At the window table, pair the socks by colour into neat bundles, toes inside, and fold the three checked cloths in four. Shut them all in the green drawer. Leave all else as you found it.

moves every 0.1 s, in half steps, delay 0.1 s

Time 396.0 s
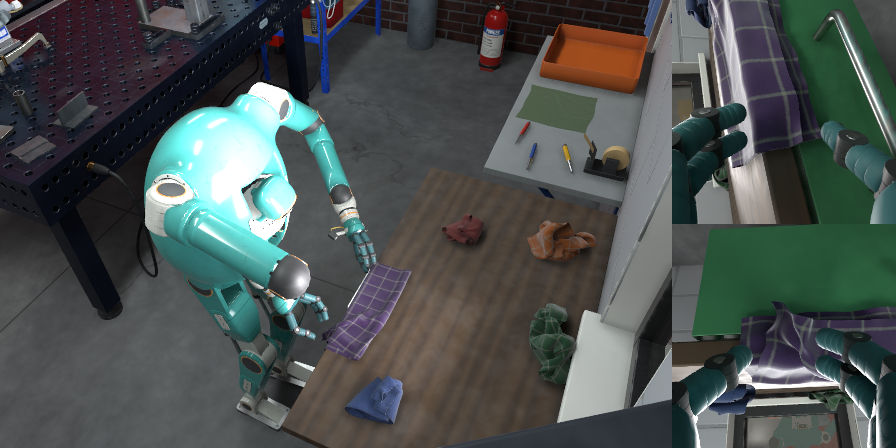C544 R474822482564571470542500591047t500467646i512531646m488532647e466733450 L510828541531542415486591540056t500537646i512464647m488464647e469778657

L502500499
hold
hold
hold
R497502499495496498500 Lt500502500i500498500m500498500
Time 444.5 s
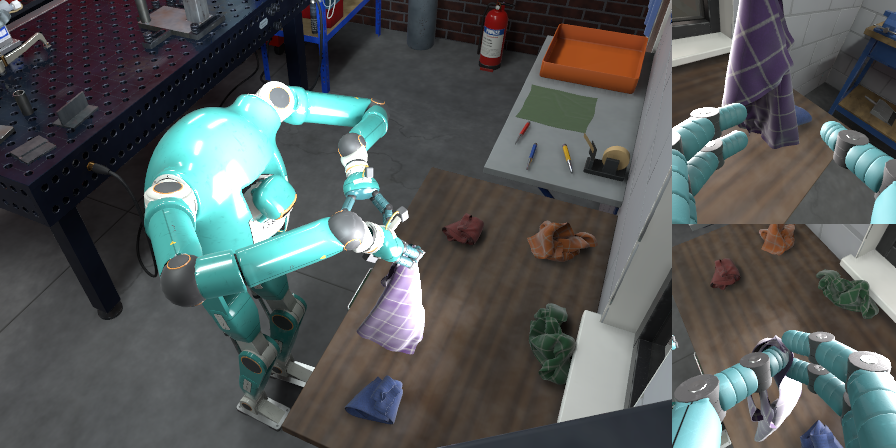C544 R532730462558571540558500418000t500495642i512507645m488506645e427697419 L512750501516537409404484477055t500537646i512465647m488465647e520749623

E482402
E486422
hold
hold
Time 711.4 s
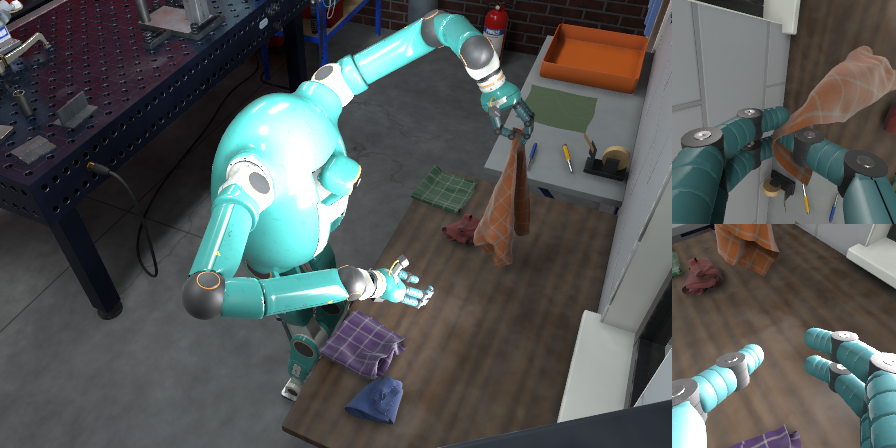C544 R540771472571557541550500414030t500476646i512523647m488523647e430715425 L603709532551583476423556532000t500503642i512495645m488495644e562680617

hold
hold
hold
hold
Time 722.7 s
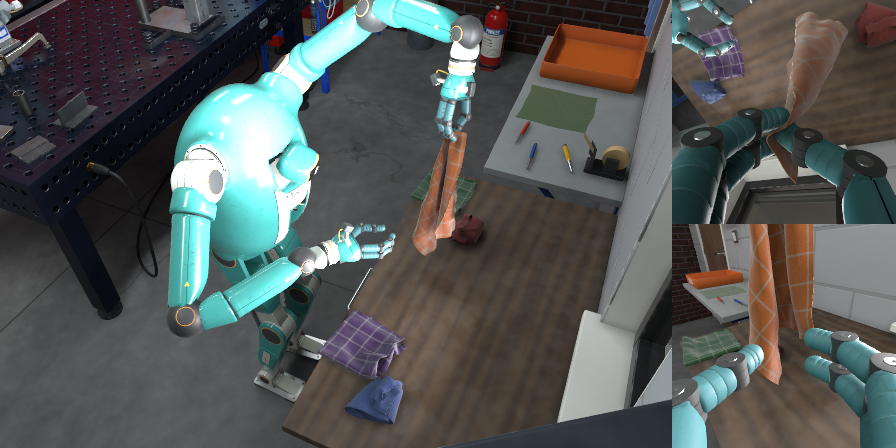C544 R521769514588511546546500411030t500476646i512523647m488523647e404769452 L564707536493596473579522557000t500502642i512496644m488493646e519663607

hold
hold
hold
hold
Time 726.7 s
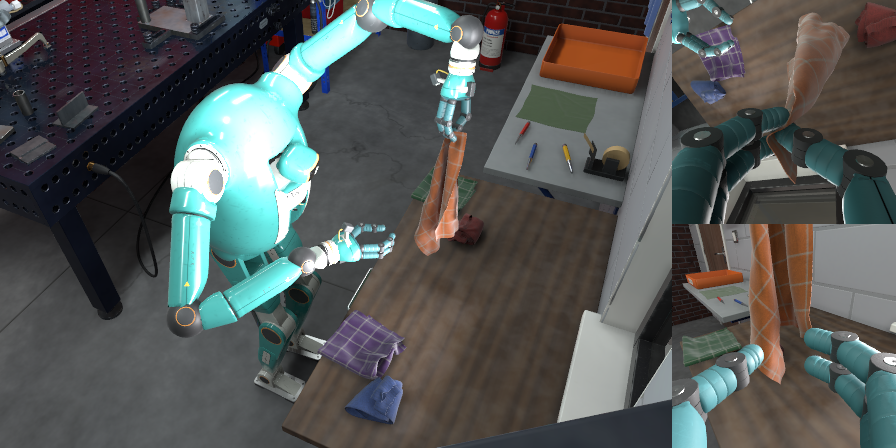C544 R521769514588511546546500411030t500476646i512523647m488523647e404769452 L564707536493596473579522557000t500502642i512496644m488493646e519663607

hold
hold
hold
hold
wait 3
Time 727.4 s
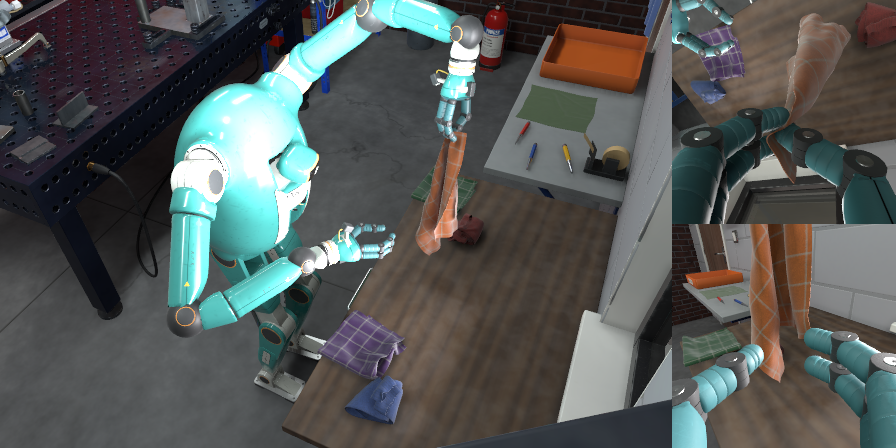C544 R521769514588511546546500411030t500476646i512523647m488523647e404769452 L564707536493596473579522557000t500502642i512496644m488493646e519663607

hold
hold
hold
hold
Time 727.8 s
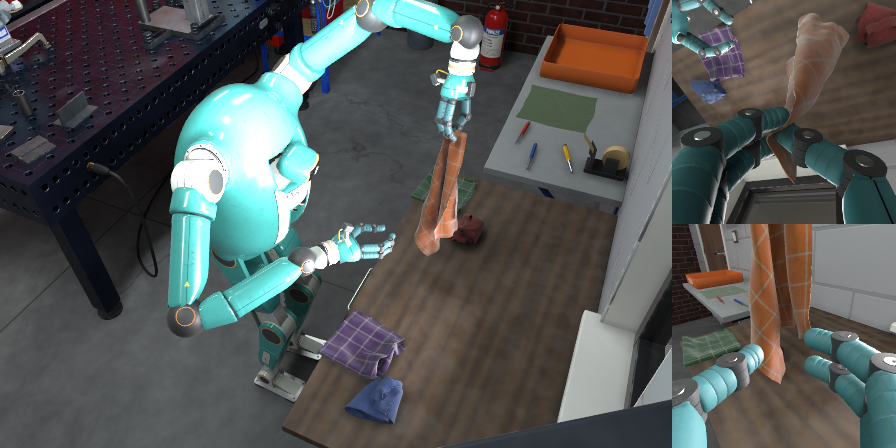C544 R521769514588511546546500411030t500476646i512523647m488523647e404769452 L564707536493596473579522557000t500502642i512496644m488493646e519663607

hold
hold
hold
hold
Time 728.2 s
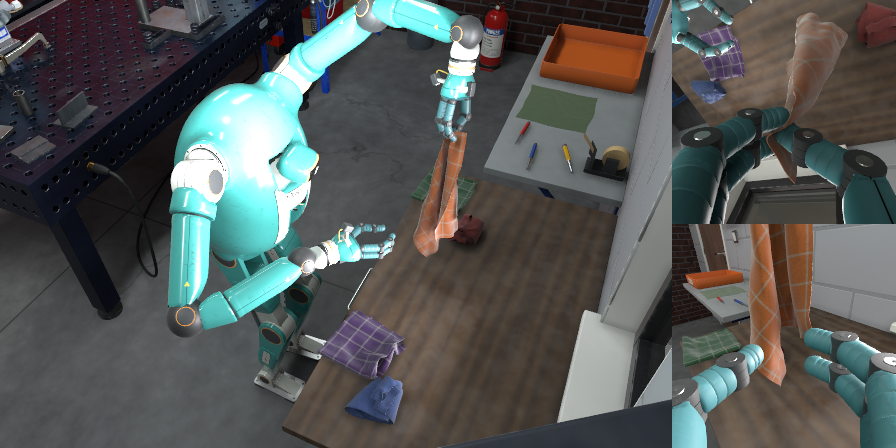C544 R521769514588511546546500411030t500476646i512523647m488523647e404769452 L564707536493596473579522557000t500502642i512496644m488493646e519663607

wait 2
R500502500 L500500500500506500500
R499506503 L498500501500510500500
R497508503 L498502501501516497500
R497508503501500497500 L497500503501522497500
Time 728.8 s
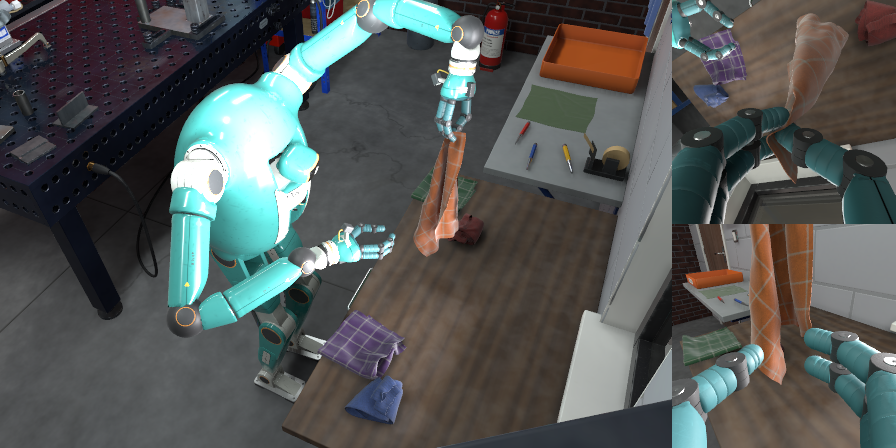C544 R521770514588511546546500411030t500476646i512523647m488523647e404769453 L564707536492596474582521553000t500502642i512496644m488493646e519663607

R498508505 L496500501501524497500
R498510505 L496502501501524497500
R497510503 L496502501501524497500
R497510503 L496500501501524497500
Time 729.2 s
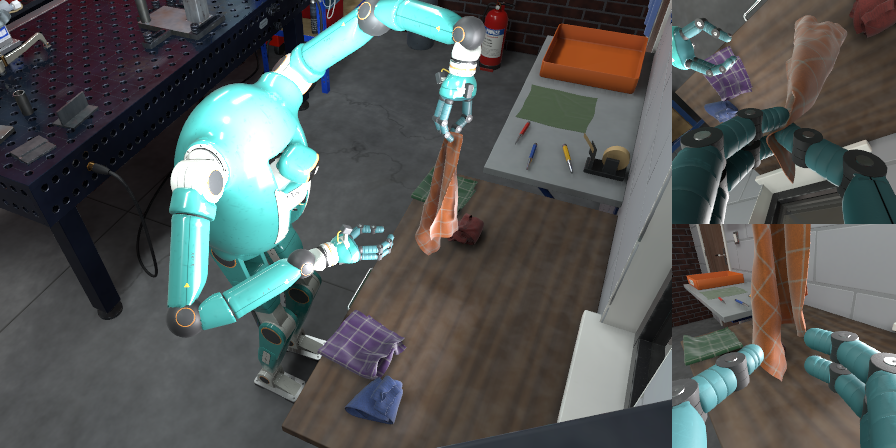C544 R521772515588509546546500411030t500476646i512523647m488523647e403771454 L563708537489597476590519538000t500502642i512496644m488493646e520664606

R496510506501500497500 L496500501501524497500
R496510506 L496502501501522497500
R498510505 L496502501501522497500
R498510505 L496500501501524497500
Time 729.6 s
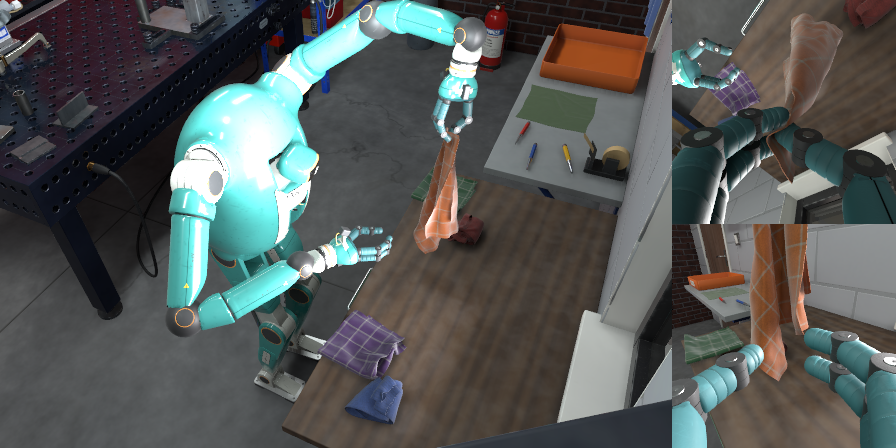C544 R520774516589508546546500411030t500476646i512523647m488523647e402773455 L562708537487597479596517522000t500502642i512496644m488493646e521666604

R498510505 L497502503501524497500
R500510506501500497500 L497502503501524497500
R502508510 L496500501501524496500
R505508513 L496502501499522498500
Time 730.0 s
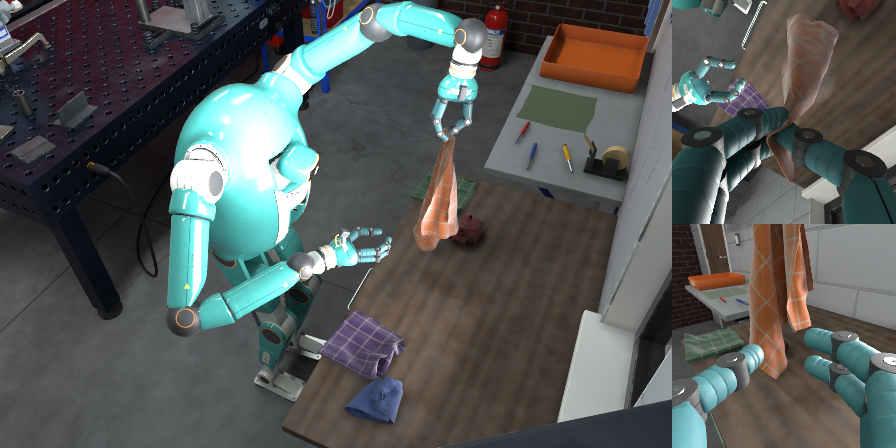C544 R520776517589507546546500411030t500476646i512523647m488523647e401775457 L561708537486597482599515504000t500502642i512496644m488493646e521667603

R505506515 L496502501499522498500
R505508515501500497500 L499502503499524498500
R505508515 L497500503501524497500
R505508515 L496502501501524497500
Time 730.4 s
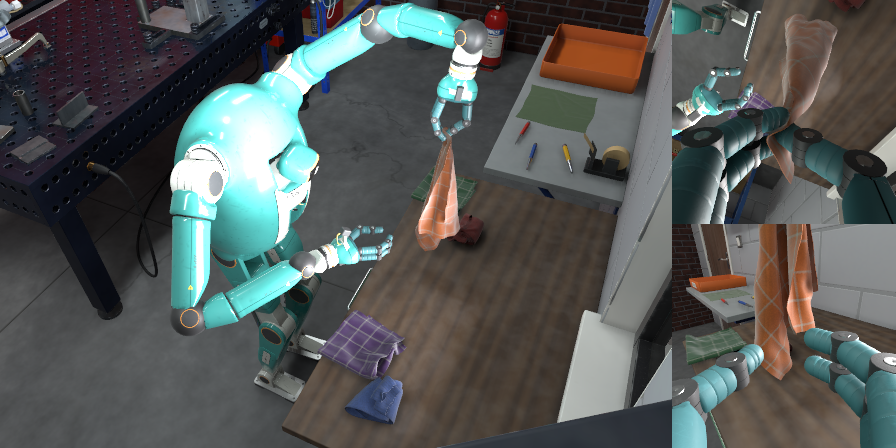C544 R521777520589505546546500411030t500476646i512523647m488523647e402778460 L561708538485598485598513487000t500502642i512496644m488493646e521668602

R505508515 L496502501499524496500
R507510512502500499500 L499502503499522498500
R505508515 L499500503499524498500
R505508513499500498500 L496502501499524498500
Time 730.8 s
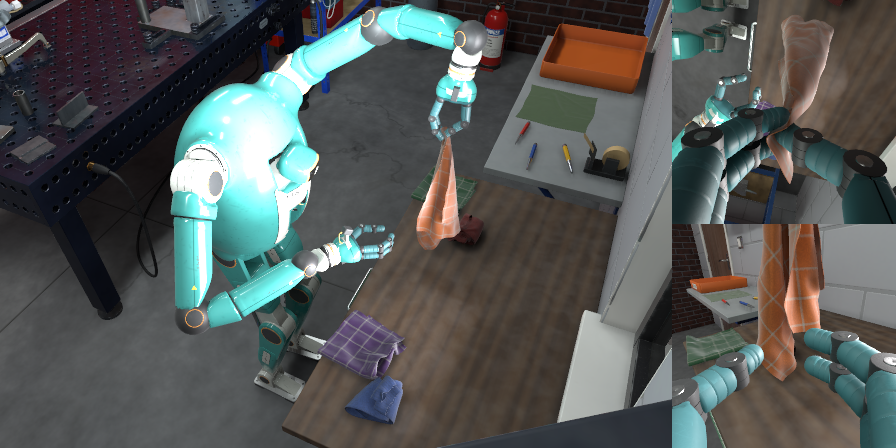C544 R522779524589505546546500411030t500476646i512523647m488523647e403782463 L560709539484598488595512470000t500502642i512496644m488493646e522669601

R504506511499500498500 L496500501499518498500
R503504508 L498500501499512498500
R501502504
L500500500500502500500
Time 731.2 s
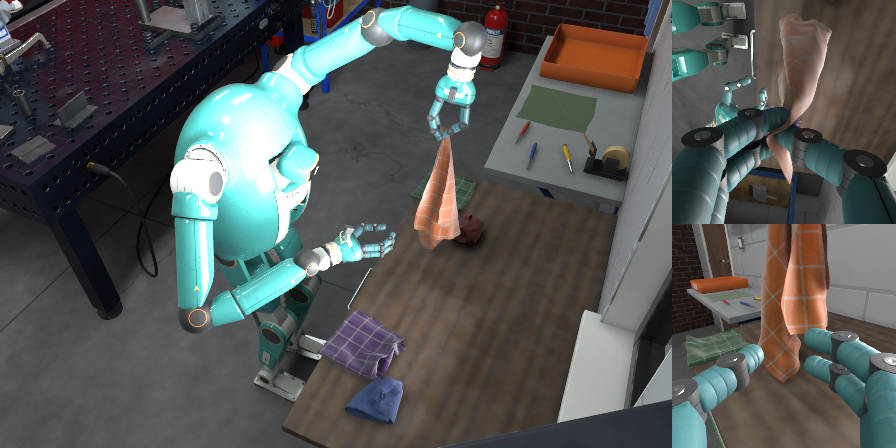C544 R523780526589504546546500411030t500476646i512523647m488523647e404784466 L559709539484598489590510458000t500502642i512496644m488493646e522669601

hold
hold
hold
hold
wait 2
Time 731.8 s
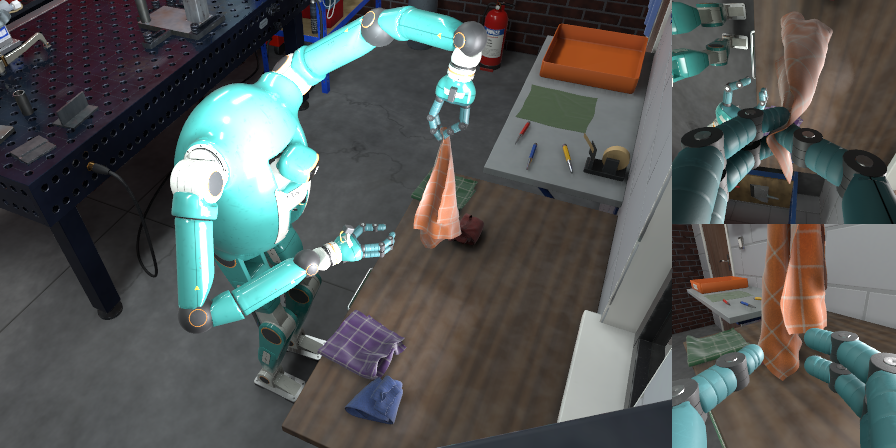C544 R523780526589504546546500411030t500476646i512523647m488523647e404784466 L559709539484598489590510458000t500502642i512496644m488493646e522669601

hold
hold
hold
hold
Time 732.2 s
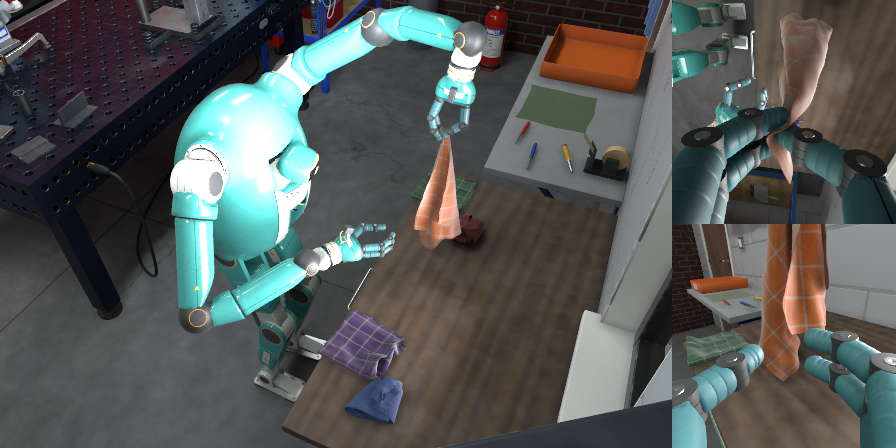C544 R523780526589504546546500411030t500476646i512523647m488523647e404784466 L559709539484598489590510458000t500502642i512496644m488493646e522669601

hold
hold
hold
hold
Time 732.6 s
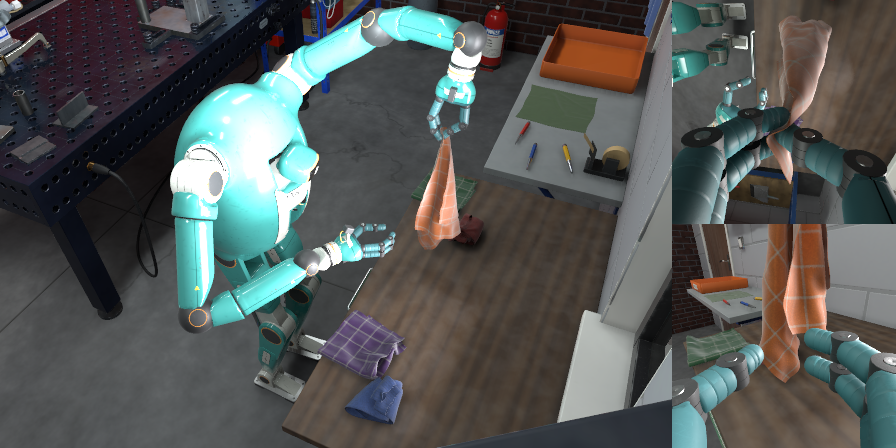C544 R523780526589504546546500411030t500476646i512523647m488523647e404784466 L559709539484598489590510458000t500502642i512496644m488493646e522669601

hold
hold
hold
hold
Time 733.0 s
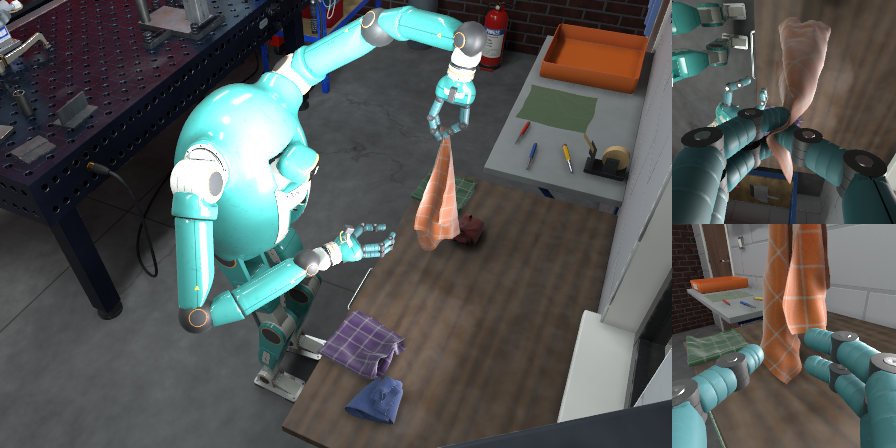C544 R523780526589504546546500411030t500476646i512523647m488523647e404784466 L559709539484598489590510458000t500502642i512496644m488493646e522669601

hold
hold
hold
hold
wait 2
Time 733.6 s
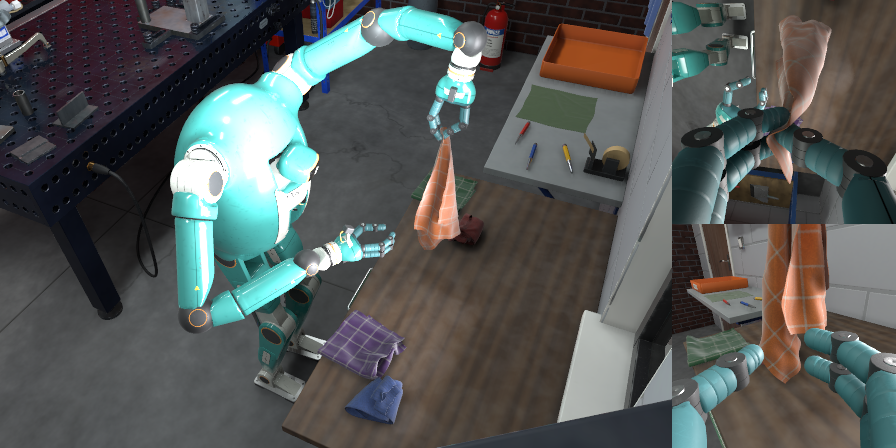C544 R523780526589504546546500411030t500476646i512523647m488523647e404784466 L559709539484598489590510458000t500502642i512496644m488493646e522669601

hold
hold
hold
hold
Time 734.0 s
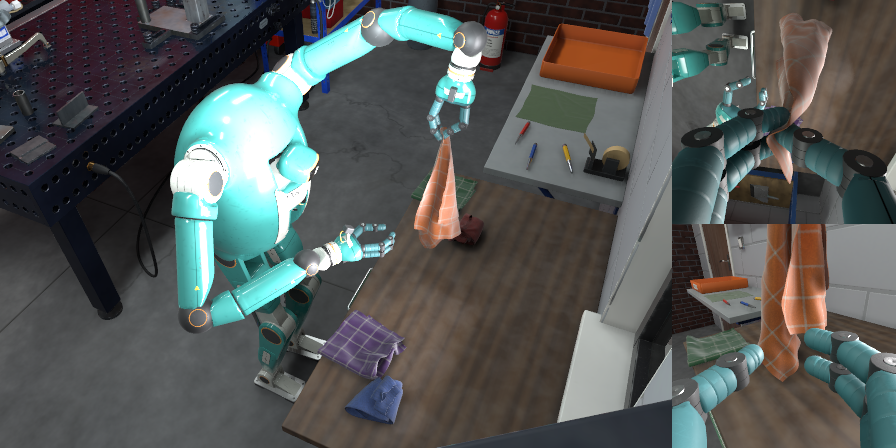C544 R523780526589504546546500411030t500476646i512523647m488523647e404784466 L559709539484598489590510458000t500502642i512496644m488493646e522669601

hold
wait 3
Re504494492
Re506488487
Re507486485
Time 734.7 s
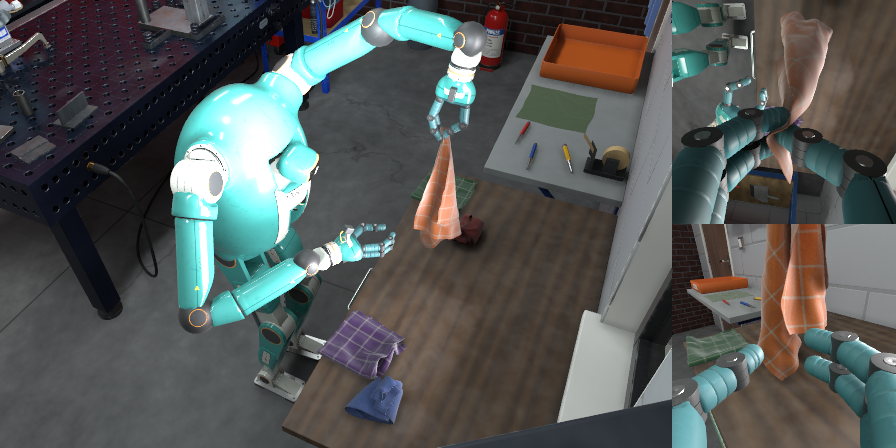C544 R523780526589504546546500411030t500476646i512523647m488523647e405784465 L559709539484598489590510458000t500502642i512496644m488493646e522669601

Re507486485
Re507486485 L500502500
Re508486486
Re508484486
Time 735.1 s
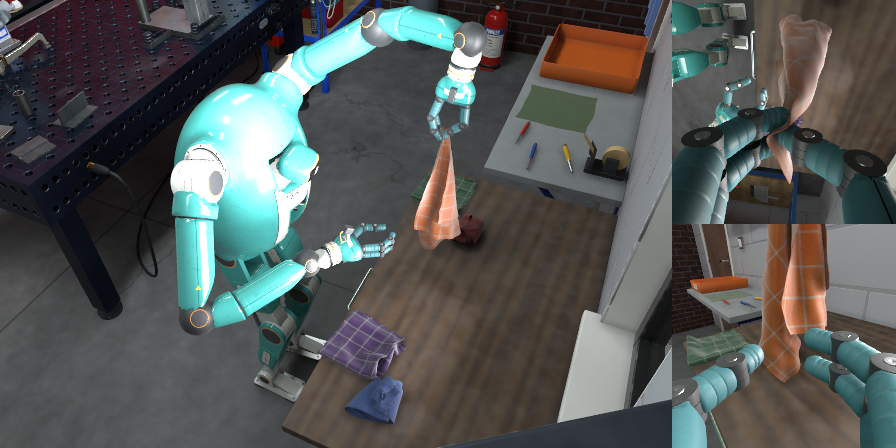C544 R523780526589504546546500411030t500476646i512523647m488523647e406781462 L559709539484598489590510458000t500502642i512496644m488493646e522669601

R501500502500502500500t500501500i500499500m500499500e508492493
R504500505500508500500e503510509
R506502511500514500500e501532532
R510500516500522500500e500548553
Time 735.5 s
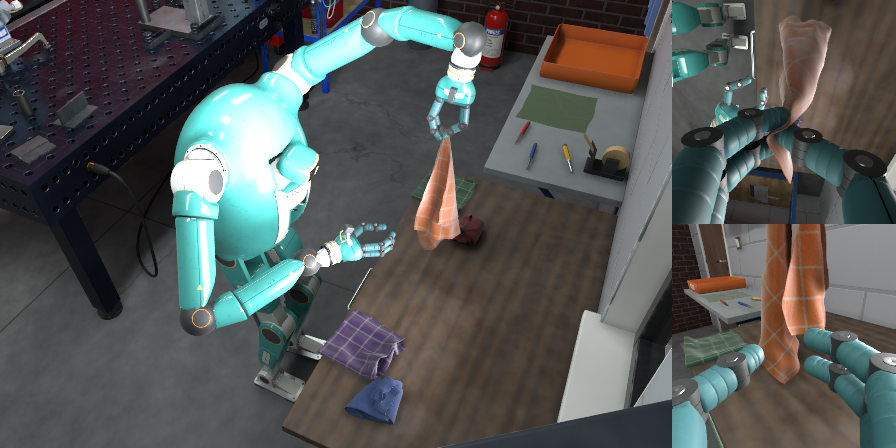C544 R523781526590504544544500410029t500476646i512523647m488523647e407780461 L559709539484598489590510458000t500502642i512496644m488493646e522669601

R511500519501526502500e502558570
R514498521501528502500e503558578
R513500519500528500500
R512498521500528500500
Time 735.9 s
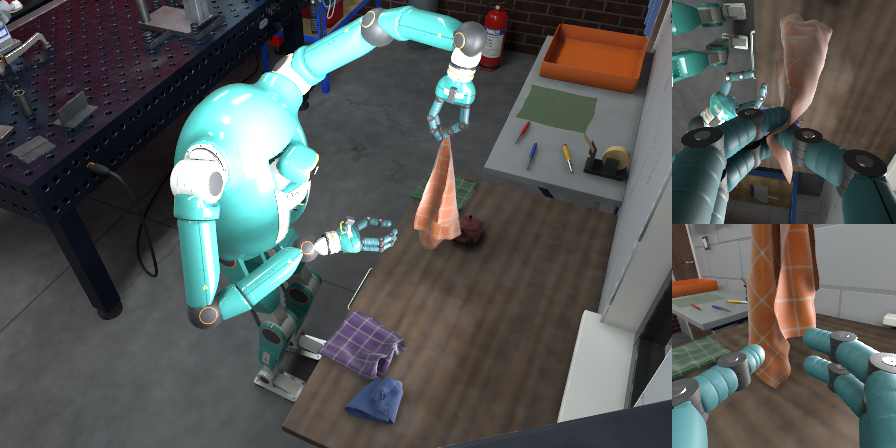C544 R526780530596505527527500404029t500477646i512522647m488522647e408791475 L559709539484598489590510458000t500502642i512496644m488493646e522669601

R513502519501528502500
R515502518501528502500
R517502517499528503500e514530597
R520502514499528503500e517522594
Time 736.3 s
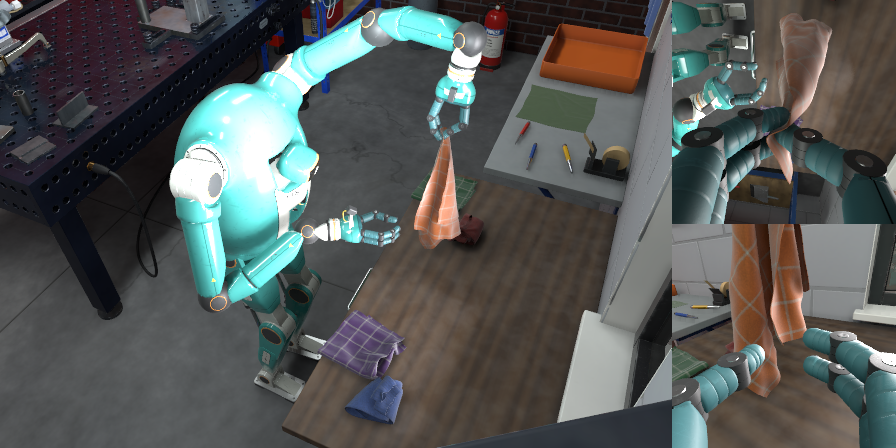C544 R529780534600505506506500400028t500477646i512522647m488522647e409801496 L559709539484598489590510458000t500502642i512496644m488493646e522669601

R522502513500528500500e518514596
R521502511500528500500
R519502512501526502500
R516502509501520502500
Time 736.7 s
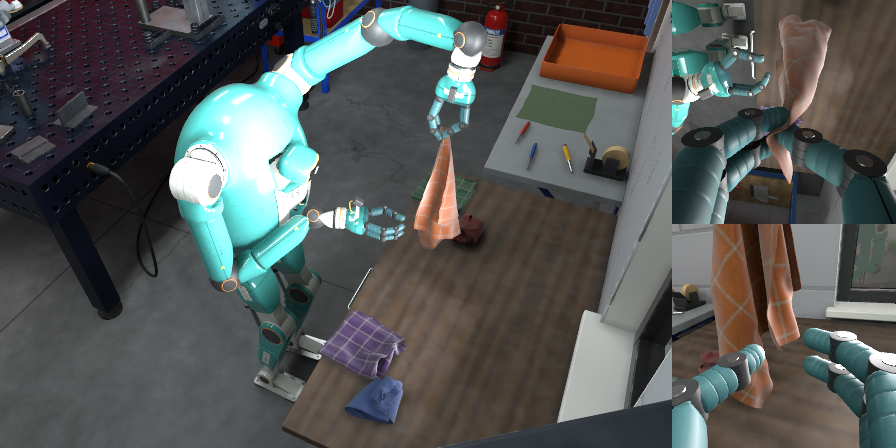C544 R533781536599506485485500401028t500477646i512522647m488522647e412805517 L559709539484598489590510458000t500502642i512496644m488493646e522669601

R510502505501514502500
hold
R501500502
hold
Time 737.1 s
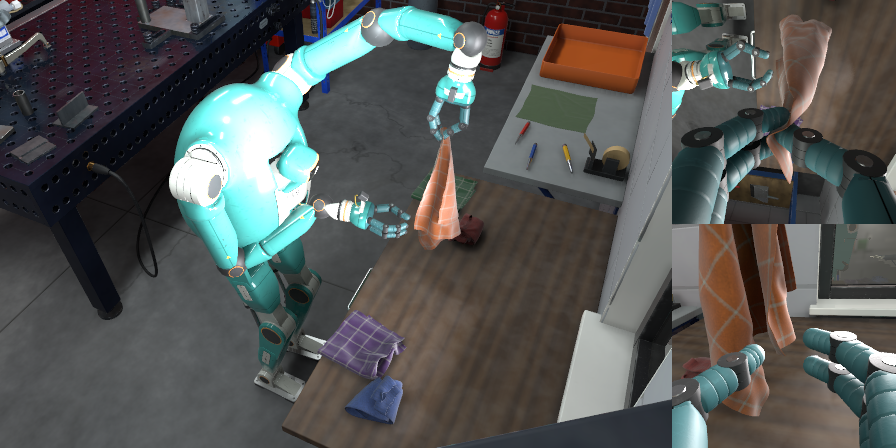C544 R536781537596508474474500403028t500477646i512522647m488522647e415804527 L559709539484598489590510458000t500502642i512496644m488493646e522669601

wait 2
R504500499
R510500498
R516502498
R520502497
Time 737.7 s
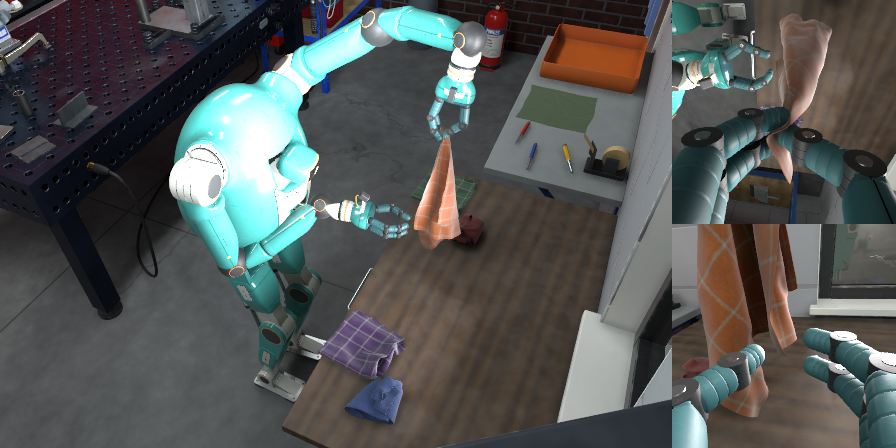C544 R537781537596508475475500403028t500477646i512522647m488522647e415804527 L559709539484598489590510458000t500502642i512496644m488493646e522669601

R522502496
R522500496
R522500496
R522502496e521498492
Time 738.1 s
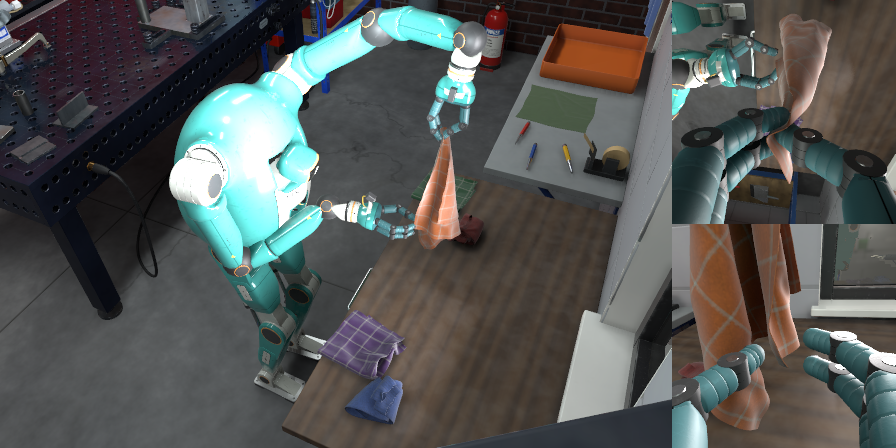C544 R541782536596508475475500403028t500477646i512522647m488522647e420804527 L559709539484598489590510458000t500502642i512496644m488493646e522669601

R521502499e522498485
R520502497e524498483
R518500498e519498489
R512502498e511498496
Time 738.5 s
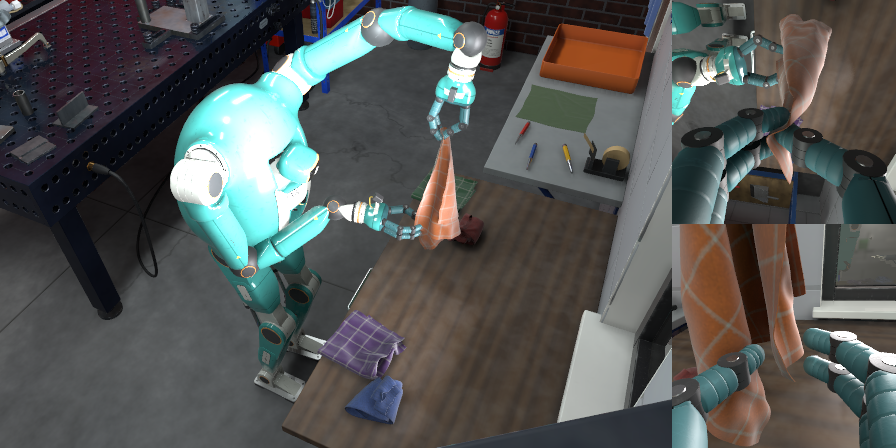C544 R546782536596507475475500403028t500477646i512522647m488522647e424803525 L559709539484598489590510458000t500502642i512496644m488493646e522669601

R506500498e504498499
hold
R500502500
hold
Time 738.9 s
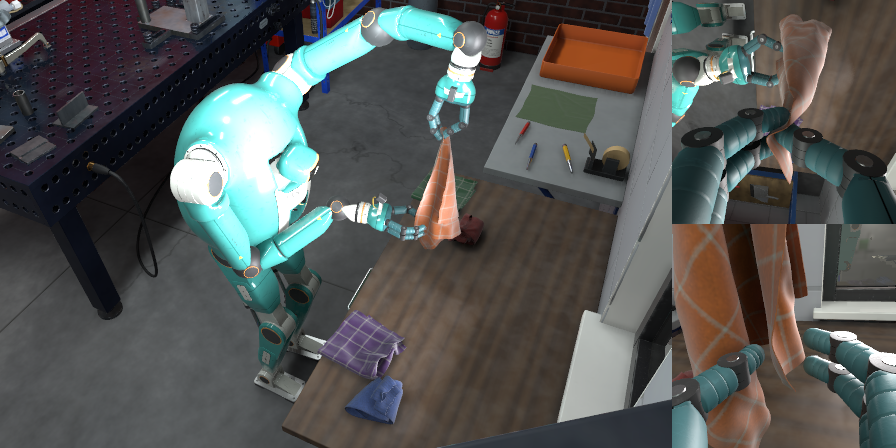C544 R548782535596507475475500403028t500477646i512522647m488522647e426803524 L559709539484598489590510458000t500502642i512496644m488493646e522669601

hold
Rt500501500i500499500
Rt500504499i500496499m500497499
Rt500504500i500496500m500497500
Rt500505498i500496499m500496499
Rt500511496i500492497m500492498
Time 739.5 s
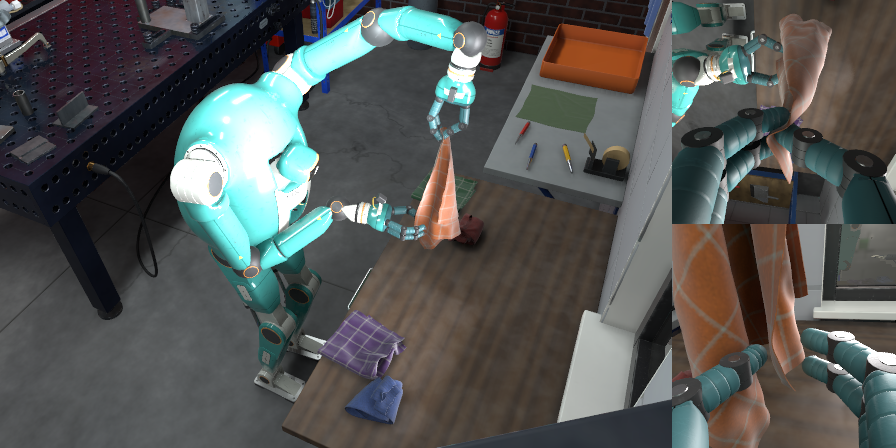C544 R548782535596508475475500403024t500479645i512520646m488520646e426803525 L559709539484598489590510458000t500502642i512496644m488493646e522669601

Rt500502500i500499500m500499500
Rt500499502i500500501m500499501
Rt500498501i500500501m500500501
Rt500500501i500499501m500499501
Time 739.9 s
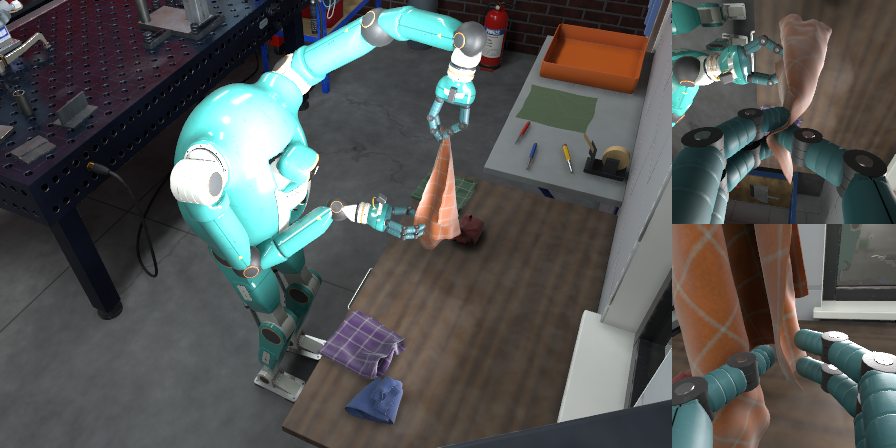C544 R548782535596508475475500403015t500484644i512516646m488517646e426803525 L559709539484598489590510458000t500502642i512496644m488493646e522669601

Rt500503499i500498499m500498499
Rt500508497i500494498m500494498
Rt500501500i500498500m500498500
Rt500504499i500496499m500496499
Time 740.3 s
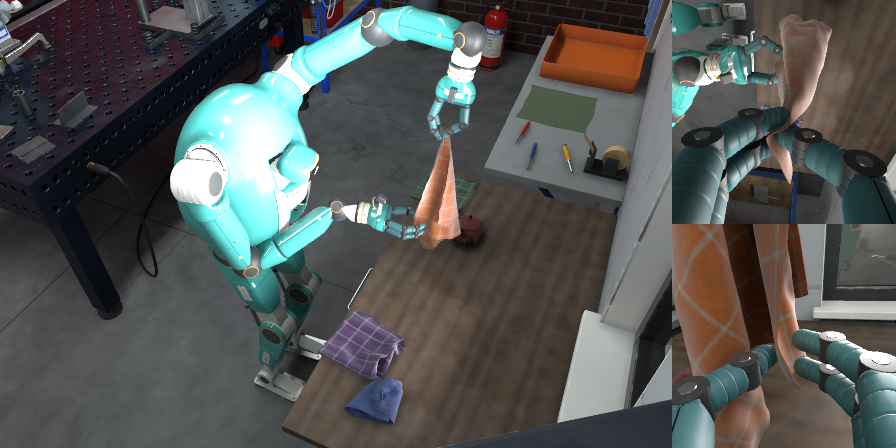C544 R548782535596508475475500403008t500488643i512513645m488514645e426803525 L559709539484598489590510458000t500502642i512496644m488493646e522669601

Rt500497502i500502501m500502501
Rt500504499i500497499m500497499
Rt500499501i500500501m500499501
Rt500503499i500497500m500498500
Rt500510496i500492497m500492497
Rt500517492i500487494m500487494
Rt500517491i500486494m500486494
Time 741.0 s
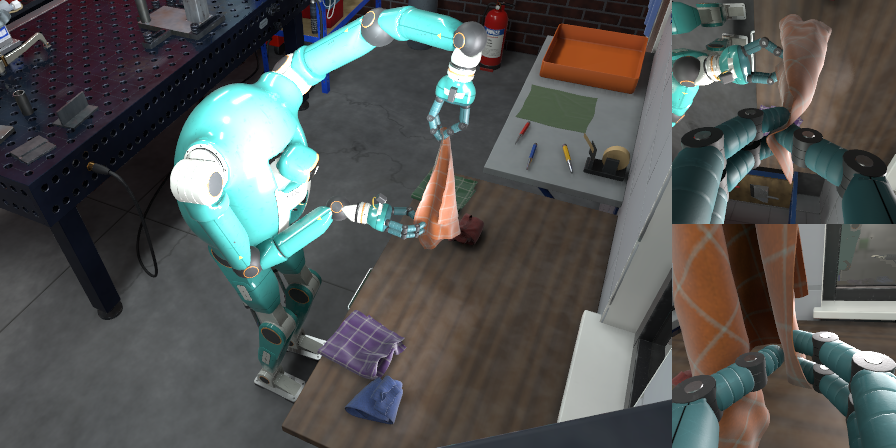C544 R548782535596508475475500403000t500494642i512507644m488508644e426803525 L559709539484598489590510458000t500502642i512496644m488493646e522669601

Rt500514493m500488495
Rt500514492i500488495
Rm500487495
Rt500515492i500488494
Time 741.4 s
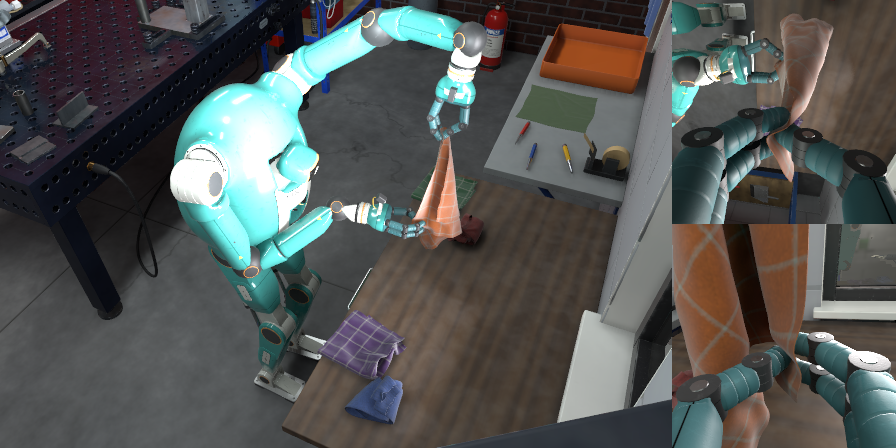C544 R548782535596508475475500403000t500496641i512505644m488507644e426803525 L559709539484598489590510458000t500502642i512496644m488493646e522669601

hold
Ri500487494m500487494
hold
hold
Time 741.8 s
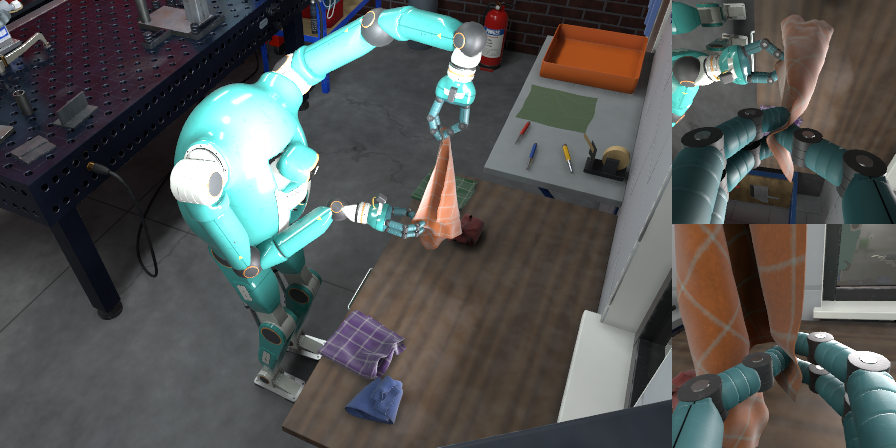C544 R548782535596508475475500403000t500497642i512505644m488507644e426803525 L559709539484598489590510458000t500502642i512496644m488493646e522669601

Rm500486494
hold
Rt500516491
hold
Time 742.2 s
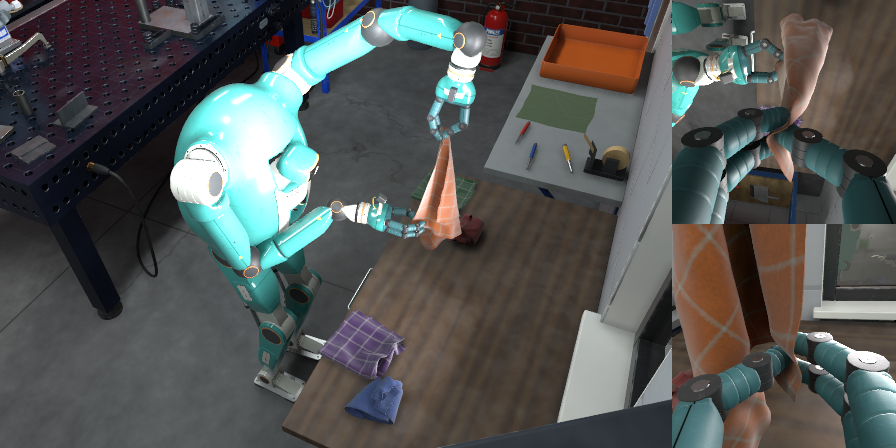C544 R548782535596508475475500403000t500496642i512505644m488507645e426803525 L559709539484598489590510458000t500502642i512496644m488493646e522669601

R499500498500498500500
R494496489501492502500m500486493 L499498504498500501500
R487492481501486504500i500486494 L500498506494500502500
R482486473500478506500 L501496508492500503500
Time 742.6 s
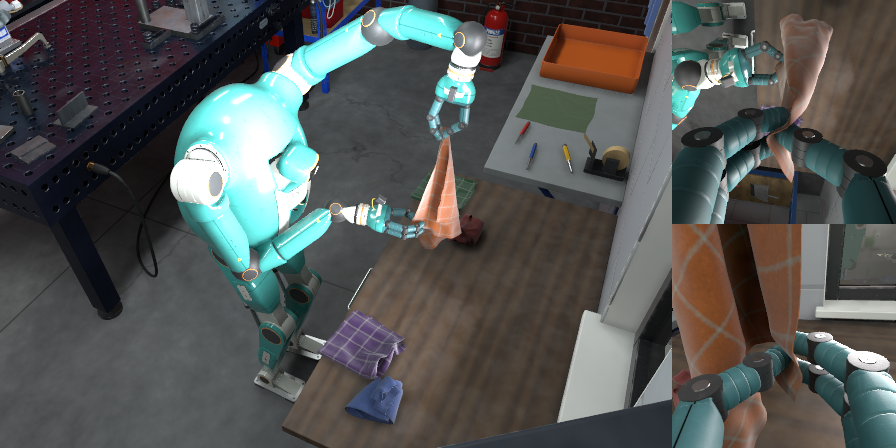C544 R547782534597509479479500402000t500497642i512505644m488507645e426803522 L559709539483598488590510458000t500502642i512496644m488493646e522669601

R478484468500470506500 L500498511491500503500
R477480466501468508500 L500496511488500502500e503488537
R477482466499468509500m500485493 L500496511488500502500e502488535
R478480468499468509500 L500496513489500504500
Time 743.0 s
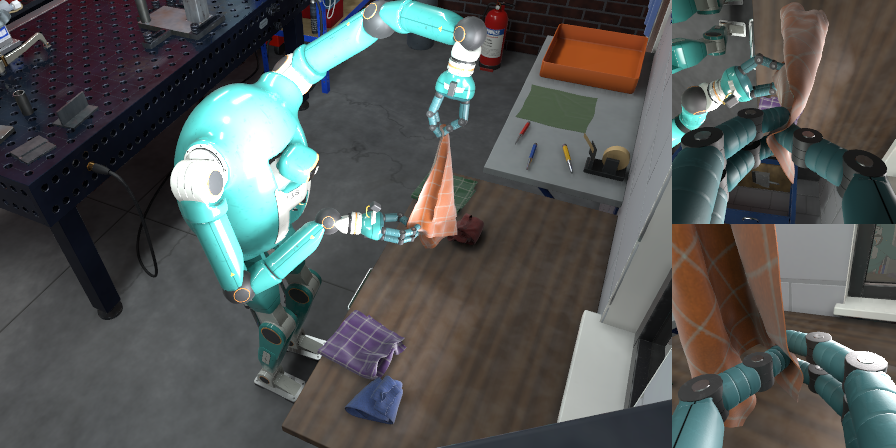C544 R542778528599514499499500400000t500496642i512505645m488507645e424801501 L559708541482596480590508457000t500502642i512496644m488493646e523667608

R478482468500470513500 L500500513489498504500
R483474470497472516500e509418373 L498496513489498504500
R485472469494472517500e514402376 L499498515489500504500
R487474471494472517500i500486493 L501502515489500504500
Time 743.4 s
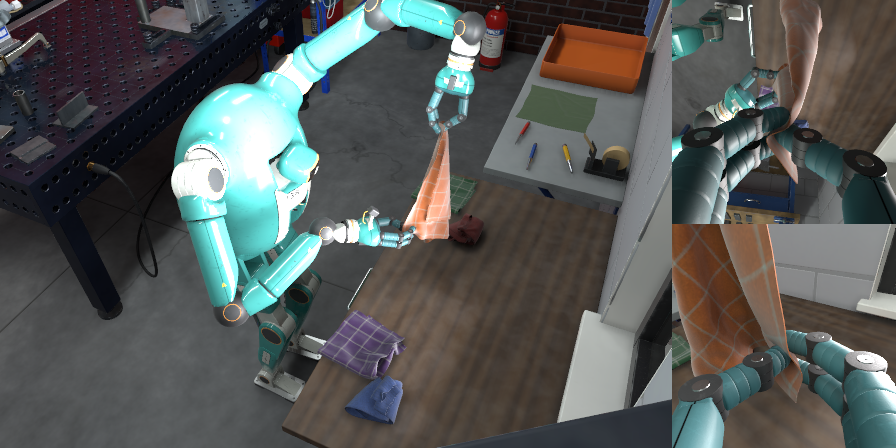C544 R538773521595524521522498402000t500496642i512505645m488506645e424788473 L559707544479594472590507457000t500502642i512496644m488493646e524666616

R487476471494474519500 L501506515489500504500
R488472472494474519500 L499498515488500502500
R485472471492472520500 L499498515489500504500
R483474472492472520500 L500500513489498504500
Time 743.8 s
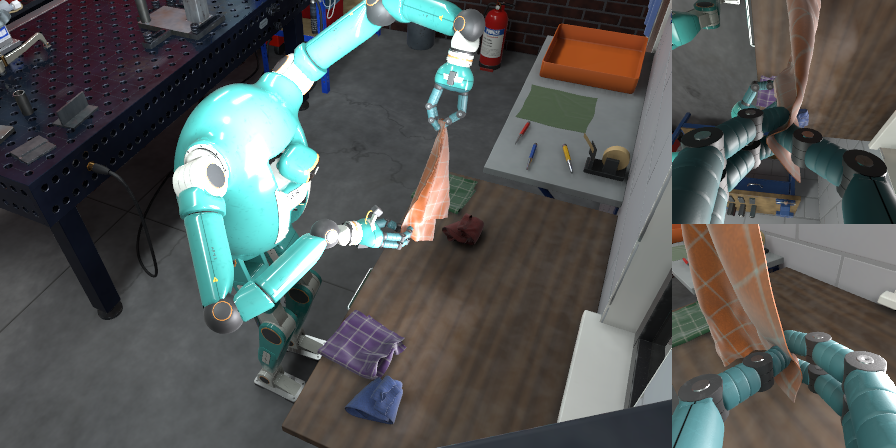C544 R535768515585538537541498409000t500497642i512505645m488506645e426765451 L559708547477591464590506457000t500502642i512496644m488493646e525667624

R486472469494474519500 L501502515489498504500
R490472472492476520500 L499504515489500504500
R490470474490478519500 L498506513489500504500
R490466478485478518500e514432491 L500508513490500502500
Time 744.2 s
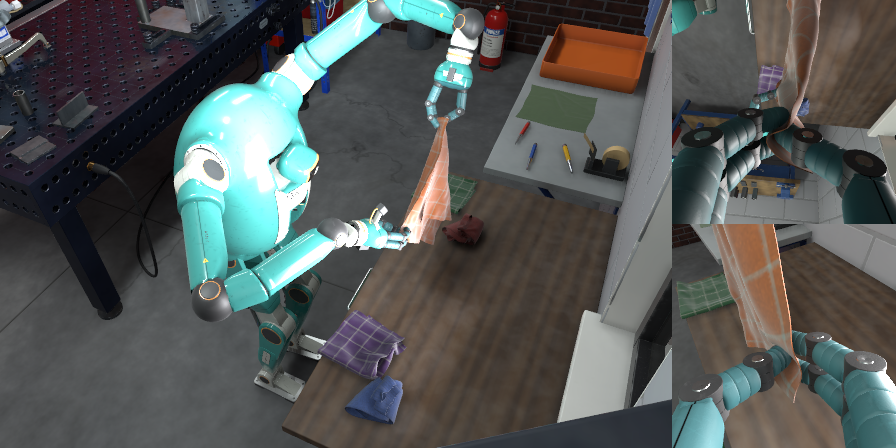C544 R532762508571551548557499418000t500497642i512505645m488506645e427739441 L559708550475586457590505457000t500501642i512496644m488493646e526668631

R492464479483480519500t500516491e522444496 L500512513492500501500
R492464479482480519500 L498514513492498501500
R493464481482480519500 L498514513490498502500
R493462481482482519500 L498512513491500503500
